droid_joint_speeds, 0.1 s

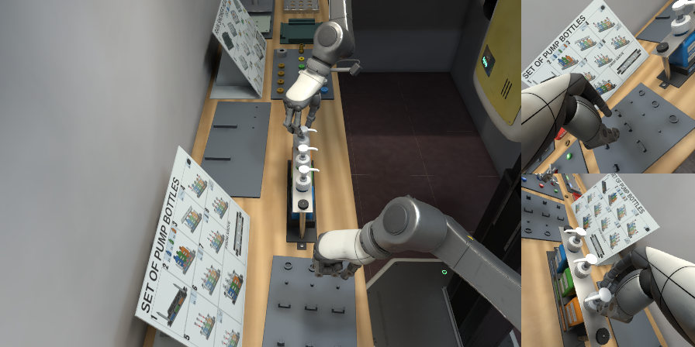R joints 90 60 -130 128 1 -32 101, 505 -128 1045, 0 0 -100, 73 68 0, 22, tips 15 30 134, 26 70 136, 7 68 135, -11 47 60. L joints 16 77 -57 139 14 -56 68, 451 291 1013, 0 0 -100, -97 26 0, 12, tips 15 -31 134, 16 -71 136, 7 -47 80, -11 -44 71. Torso joints 901. Base. Camera 550 769 1760, 6 -71 -70, -100 -4 -4

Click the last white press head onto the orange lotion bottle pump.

[0.00, 0.00, 0.00, 0.01, 0.00, -0.01, 0.00, 0.61, -0.001, -0.015, -0.003, 0.000, 0.000, 0.000, 0.000, 0.028, -0.001, 0.000, 0.010, 0.020, -0.01, 0.00, 0.00, 0.00, -0.01, 0.00, 0.00, 0.89, 0.000, 0.000, 0.000, 0.000, 0.000, 0.000, 0.000, 0.000, 0.000, 0.000, 0.000, 0.000, 0.000, 0.000, 0.000, 0.00]
